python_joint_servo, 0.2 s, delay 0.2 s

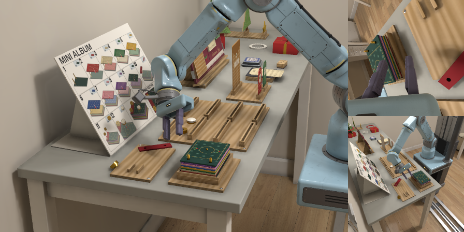R joints -22 38 -7 101 40 73 72, 514 287 67, -23 68 -70, 83 -24 -50, 35. Torso joints 418. Camera 22 1585 683, 32 -87 -38, -94 -34 -2
arm.servo_j([-0.391, 0.664, -0.125, 1.758, 0.691, 1.282, 1.263])
arm.gripper.move(0.035)
torso.move(0.418)

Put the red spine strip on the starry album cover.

arm.servo_j([-0.461, 0.581, -0.213, 1.882, 0.925, 0.937, 1.279])
